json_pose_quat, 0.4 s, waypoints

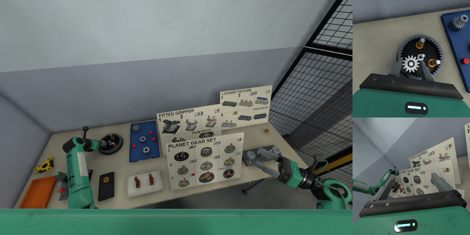R 364 -341 330, 61 79 -10, 69 -58 -43, 110. L 591 509 60, 56 -11 -82, -21 -98 -1, 46. Base. Camera 132 0 833, 67 0 -75, 0 -100 0
{"right": {"position": [0.364, -0.341, 0.330], "rotation": [0.423, -0.720, -0.172, -0.522], "gripper": 0.110}, "left": {"position": [0.591, 0.509, 0.060], "rotation": [0.028, 0.949, -0.099, 0.298], "gripper": 0.046}, "base": [0.000, 0.000, 0.000]}

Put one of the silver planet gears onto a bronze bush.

{"left": {"position": [0.591, 0.509, 0.052], "rotation": [0.028, 0.949, -0.099, 0.299], "gripper": 0.036}}
